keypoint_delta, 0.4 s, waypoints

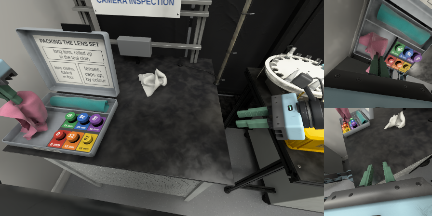R 234 322 229, -71 62 34, 43 0 90, 28. L -449 296 282, 0 100 1, 100 -1 8, 4. Base. Head 8 50. Camera 464, 0 77 64, 100 0 0

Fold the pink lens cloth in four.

R500500500500500500500501500 L520521497494500498503500501 B500500500
